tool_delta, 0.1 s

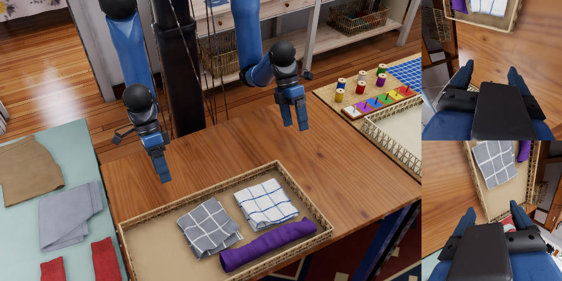R -188 711 607, 20 87 -45, 35 -49 -80, 79. L 216 712 784, 19 87 -45, -34 49 80, 79. Base. Camera 872, -5 70 72, 100 7 0

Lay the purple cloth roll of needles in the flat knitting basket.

R477475487500500500500 L472526486501500500500 B500500500
